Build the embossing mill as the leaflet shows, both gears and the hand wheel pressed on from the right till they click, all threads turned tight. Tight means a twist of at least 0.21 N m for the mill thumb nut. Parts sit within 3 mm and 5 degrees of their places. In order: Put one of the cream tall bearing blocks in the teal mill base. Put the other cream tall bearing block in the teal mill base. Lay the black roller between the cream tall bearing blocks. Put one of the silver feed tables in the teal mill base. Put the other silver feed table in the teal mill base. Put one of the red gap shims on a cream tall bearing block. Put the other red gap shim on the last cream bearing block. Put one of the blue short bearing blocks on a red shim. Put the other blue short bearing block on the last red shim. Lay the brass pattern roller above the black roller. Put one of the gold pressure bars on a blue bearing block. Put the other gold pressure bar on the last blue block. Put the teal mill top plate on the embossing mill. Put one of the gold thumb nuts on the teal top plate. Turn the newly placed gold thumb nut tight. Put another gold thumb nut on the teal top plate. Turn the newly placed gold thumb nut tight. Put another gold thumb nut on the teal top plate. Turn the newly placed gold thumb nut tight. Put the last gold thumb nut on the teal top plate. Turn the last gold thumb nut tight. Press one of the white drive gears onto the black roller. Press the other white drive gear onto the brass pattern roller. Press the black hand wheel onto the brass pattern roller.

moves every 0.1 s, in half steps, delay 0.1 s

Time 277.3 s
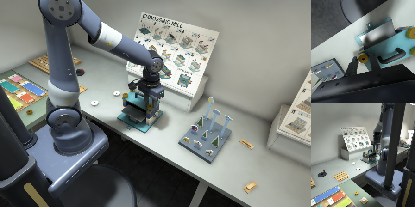C542 R502653407500600500425500567035e441541383

R498498500500400500500
R500500500500392500500
R500500500500390500500
R500500500500390500500
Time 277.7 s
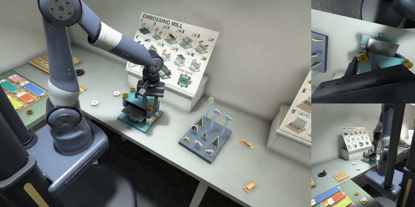C542 R502653407500600499400500498035e441541383

R500500500500392500500
R500500500500390500500
R500500498500392502500
R500498498500392502500
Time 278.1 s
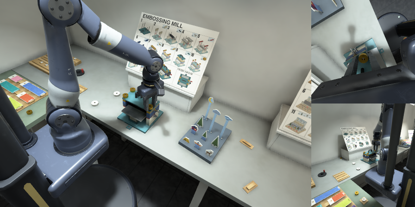C542 R502653407500600499435500424035e441541383

R500498500502392500500
R500500500502390500500
R500500500500390500500
R500500500500390500500
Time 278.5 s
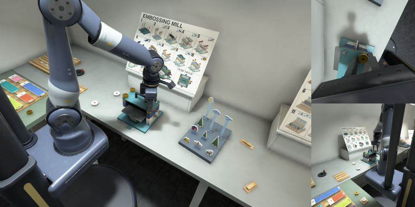C542 R502653407500600500511500401035e441541383

R498500500500390500500
R498500498500390500500
R500498498500390500500
R500500500500392500500
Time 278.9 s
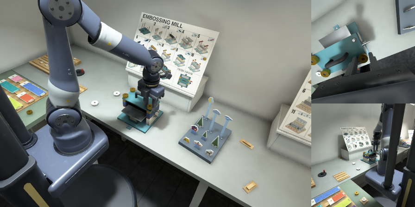C542 R502653407500600500582500442035e441541383

R500500500500390500500
R500500500500390500500
R500498500500390500500
R500500500500390500500
